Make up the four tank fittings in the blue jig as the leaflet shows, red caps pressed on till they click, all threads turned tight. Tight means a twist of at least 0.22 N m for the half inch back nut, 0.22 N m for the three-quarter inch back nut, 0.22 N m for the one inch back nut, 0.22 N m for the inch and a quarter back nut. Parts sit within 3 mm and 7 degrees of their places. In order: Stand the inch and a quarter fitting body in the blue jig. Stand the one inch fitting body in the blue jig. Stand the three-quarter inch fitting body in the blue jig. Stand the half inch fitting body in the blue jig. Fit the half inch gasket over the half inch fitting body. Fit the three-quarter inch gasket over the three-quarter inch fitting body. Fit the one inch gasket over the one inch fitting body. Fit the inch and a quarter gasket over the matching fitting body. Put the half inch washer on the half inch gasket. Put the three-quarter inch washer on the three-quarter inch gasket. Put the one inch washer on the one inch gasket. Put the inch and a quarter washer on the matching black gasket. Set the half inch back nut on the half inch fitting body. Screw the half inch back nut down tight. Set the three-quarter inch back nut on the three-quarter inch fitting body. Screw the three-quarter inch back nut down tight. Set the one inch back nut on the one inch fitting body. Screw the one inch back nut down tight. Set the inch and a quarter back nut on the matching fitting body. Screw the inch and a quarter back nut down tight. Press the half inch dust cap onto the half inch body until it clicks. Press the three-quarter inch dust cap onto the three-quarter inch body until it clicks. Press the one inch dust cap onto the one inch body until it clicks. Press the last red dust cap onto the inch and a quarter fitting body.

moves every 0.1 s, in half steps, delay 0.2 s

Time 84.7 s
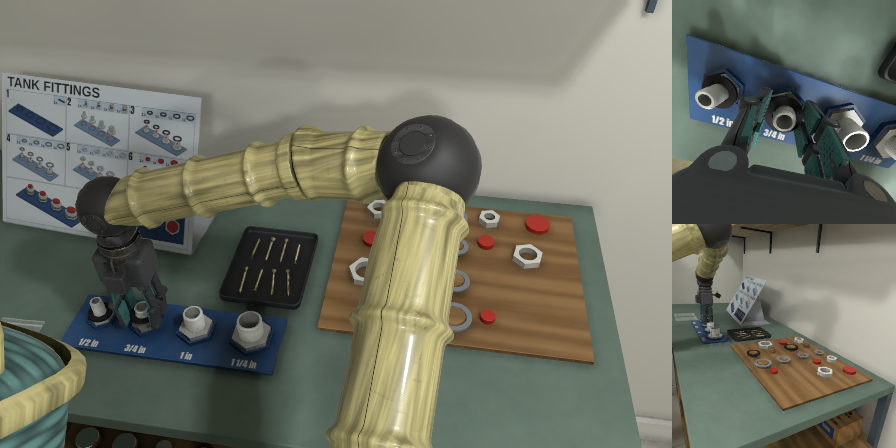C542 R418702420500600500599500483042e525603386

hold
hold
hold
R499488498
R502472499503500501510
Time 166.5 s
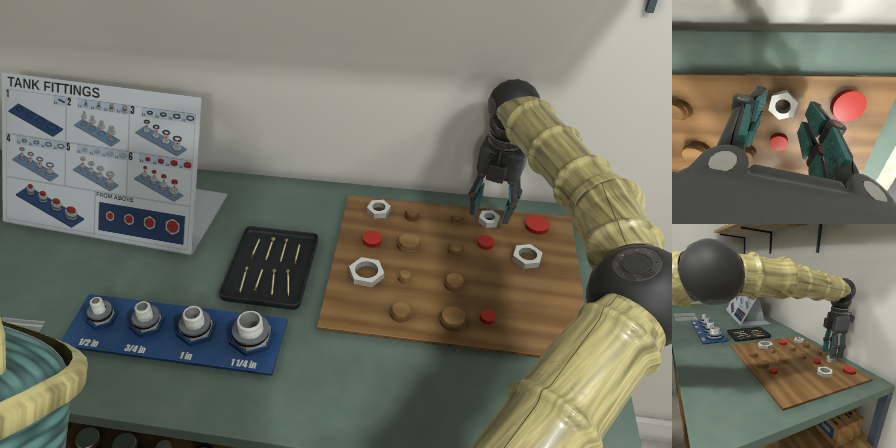C542 R578700482500600500589500455052e585631362

R497524503
R496522501
R496514501
hold
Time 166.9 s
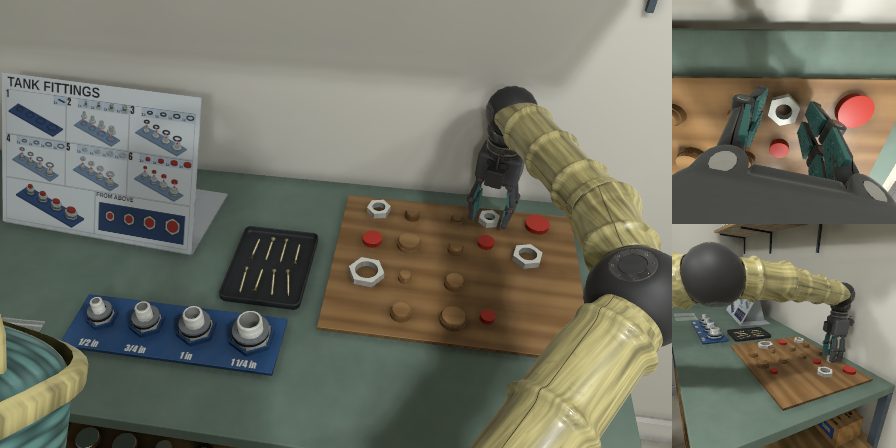C542 R578704482500600500589500455052e584632363

hold
R499498498500500500480
hold
hold
hold
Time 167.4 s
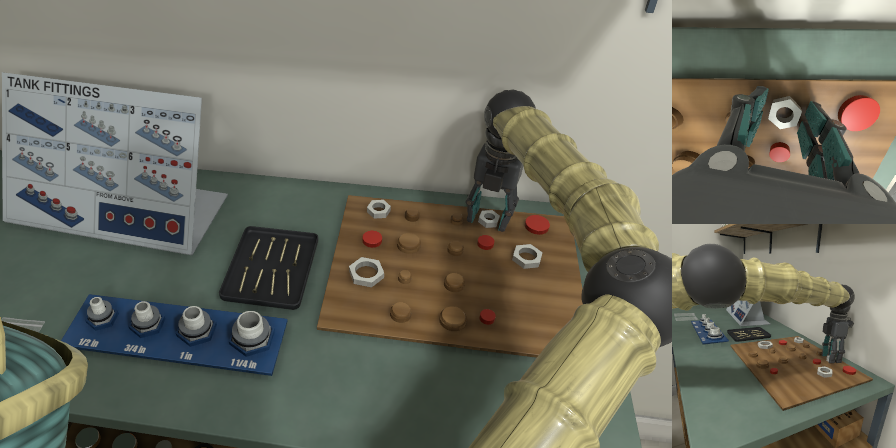C542 R578706482500600500589500455052e584633363

hold
hold
R498488501
R497472499e501494497
R488452496e500482494
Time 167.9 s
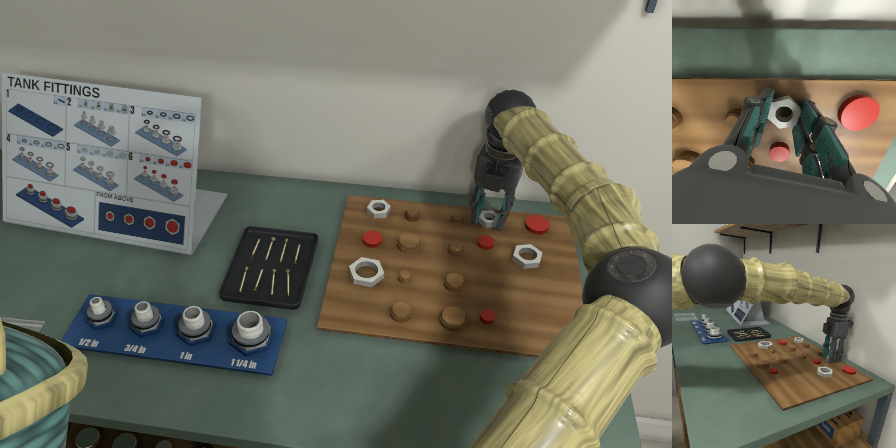C542 R578706482500600500589500455036e584633363

R476442491500498500500e499474492
R445454481500496500500e502472489
R414476471500496500500e506476485
R399490465500496500500e504478488
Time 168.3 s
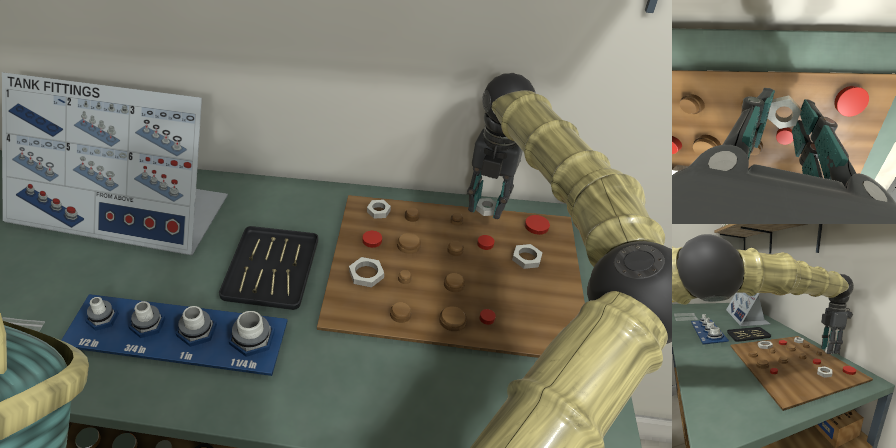C542 R574696481500600500590500456036e584629362

R397494466498496501500e501484491
R397494466498496501500
R395496464499494503500
R395496464499494503500e492484501
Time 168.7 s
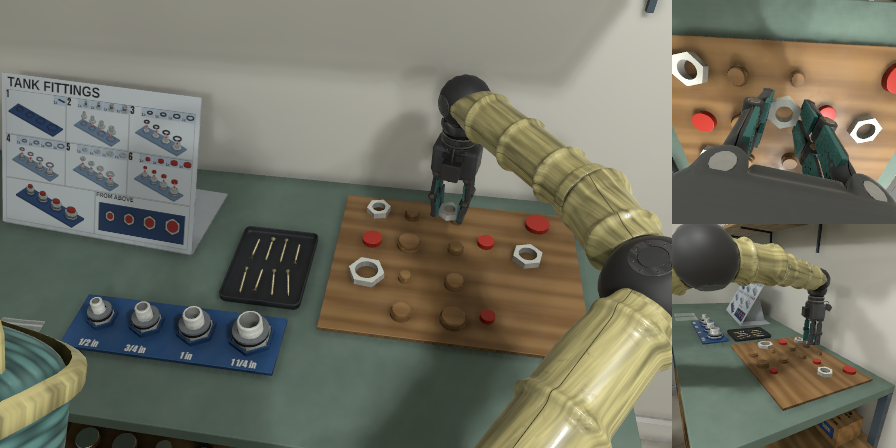C542 R553694474501600500591499458036e585624359

R395494464500496500500e487486506
R395496466500496500500e482484510
R395496464499494503500e481482511
R397496464499494503500e477484514
